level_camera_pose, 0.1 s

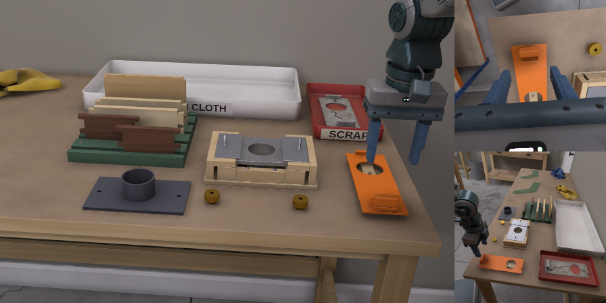R 275 384 720, 0 100 1, -100 0 6, 58. Camera 496, 1 47 88, 100 -2 0
R569596430500600501400500506058

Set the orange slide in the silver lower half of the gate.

R569603427500600501400500506058
